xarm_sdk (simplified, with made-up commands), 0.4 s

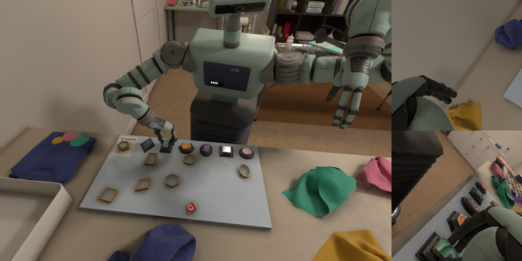R 447 -150 44, 0 0 -100, -22 97 1, 17, tips 13 24 105, 18 54 105, 3 54 106. L 480 291 306, 0 0 -100, -100 0 0, 81, tips 13 10 103, 18 -89 104, 3 -90 105. Base. Camera 925 90 560, -73 -20 -66, -28 96 2
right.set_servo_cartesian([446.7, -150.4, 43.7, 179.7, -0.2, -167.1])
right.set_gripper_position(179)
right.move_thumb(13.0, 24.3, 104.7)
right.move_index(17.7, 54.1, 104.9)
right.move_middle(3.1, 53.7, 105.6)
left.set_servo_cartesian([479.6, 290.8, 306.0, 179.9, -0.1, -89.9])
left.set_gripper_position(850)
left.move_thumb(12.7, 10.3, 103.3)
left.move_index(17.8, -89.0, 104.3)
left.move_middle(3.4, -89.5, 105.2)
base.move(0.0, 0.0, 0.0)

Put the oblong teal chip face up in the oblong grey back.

right.set_servo_cartesian([446.5, -150.7, 37.2, 179.9, 0.0, -166.7])
right.set_gripper_position(24)
right.move_thumb(13.1, 30.0, 103.3)
right.move_index(17.6, 51.2, 104.1)
right.move_middle(3.2, 50.9, 104.6)
left.set_servo_cartesian([479.4, 290.8, 306.0, 179.9, -0.1, -89.9])
base.move(-0.1, 0.1, 0.0)
